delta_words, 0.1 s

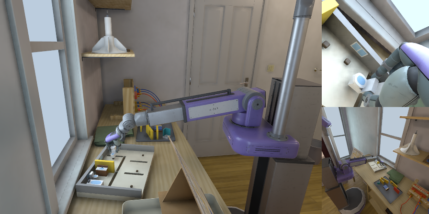R -264 593 1027, 4 97 22, -99 1 13, 6, tips 15 28 122, 15 65 122, 6 34 79, -8 30 71, -17 31 64. Base. Camera 1471, 0 30 95, 100 -1 0

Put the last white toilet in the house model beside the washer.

R down 3 close 6t500504499i500497499m500500500r500500499l500500501 B500500500
